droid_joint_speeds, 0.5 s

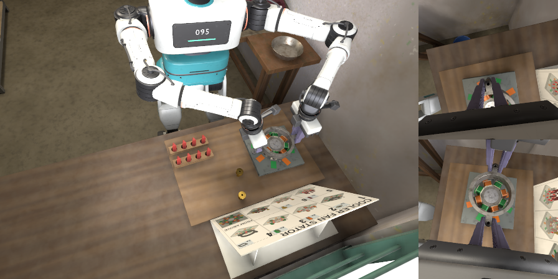R joints 92 -5 -96 63 -75 68 -29, 482 162 86, -3 34 -94, 100 7 -1, 20. L joints 100 55 -103 99 -91 90 138, 468 331 82, -2 15 -99, 100 7 -1, 20. Torso joints 307. Base. Camera 890 -180 900, -49 17 -85, 21 97 8

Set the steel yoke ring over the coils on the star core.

[-0.10, -0.01, -0.06, -0.01, -0.06, -0.09, -0.02, 1.00, -0.12, -0.01, -0.03, -0.01, -0.08, -0.12, 0.02, 1.00, 0.000, 0.000, 0.000, 0.000]
